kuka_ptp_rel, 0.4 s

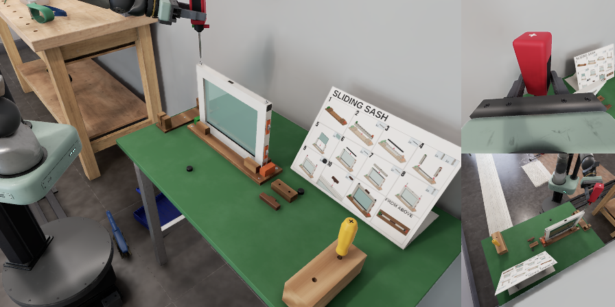R joints -14 2 20 111 50 -12 -48, 561 315 411, 87 41 -26, 43 -90 0, 51. Torso joints 366. Base. Camera 834 -701 742, -14 76 -63, 98 18 0

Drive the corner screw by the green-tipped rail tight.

PTP_REL {A1 -0.09, A2 0.02, A3 0.10, A4 0.01, A5 0.96, A6 -0.30, A7 -0.93}
GRIP(41.2)
